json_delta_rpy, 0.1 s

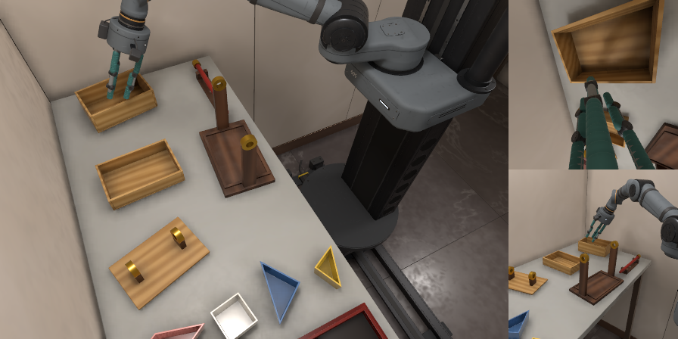R 746 -326 122, 47 8 -88, -67 -62 -41, 41. Base. Camera 753 561 838, -27 -53 -81, -90 45 1

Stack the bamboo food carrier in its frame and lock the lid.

{"arm": {"position": {"x": 2.0, "y": 0.3, "z": -9.3}, "rotation": {"roll": -0.2, "pitch": 0.3, "yaw": 0.1}}}
